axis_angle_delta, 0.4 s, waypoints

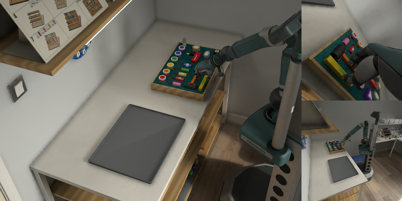R 476 91 93, 16 -19 -97, 88 48 5, 29, tips 15 25 124, 21 69 125, 4 69 126. Base. Camera -615 1258 1338, 60 -45 -66, -63 -77 -6

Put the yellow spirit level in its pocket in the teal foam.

position: -0.9 -0.2 6.7; rotation: 0.54 0.34 -0.77 12.4; gripper: 9.6; thumb: 0.0 -3.6 -0.1; index: 0.0 3.7 -0.2; middle: 0.0 3.6 0.0
base: 0.0 0.0 0.0
